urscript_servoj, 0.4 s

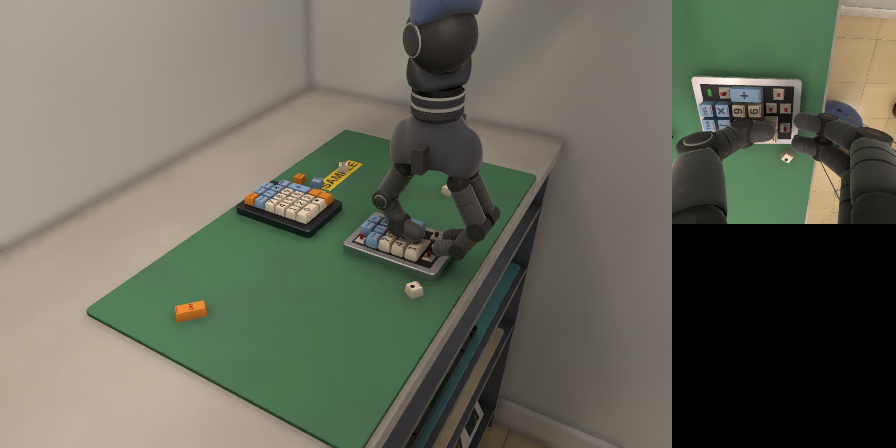R joints 113 29 -128 118 -59 9 -33, 646 -137 38, -5 -2 -100, -89 -46 5, 20, tips 0 -22 159, 15 20 160, -15 20 160. Torso joints 695. Base. Camera 194 257 458, 73 -41 -55, -49 -87 -1
servoj([1.9747, 0.5013, -2.2303, 2.0595, -1.0380, 0.1489, -0.5781])
rq_move(222)
set_thumb([0.000, -0.022, 0.159])
set_index([0.015, 0.020, 0.160])
set_middle([-0.015, 0.020, 0.160])
set_torso([0.695])
set_base([0.000, 0.000, 0.0000])

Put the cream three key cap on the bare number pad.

servoj([1.9636, 0.5204, -2.1933, 1.9514, -1.0650, 0.1623, -0.8047])
rq_move(221)
set_middle([-0.015, 0.021, 0.159])
set_base([0.000, 0.000, 0.0007])
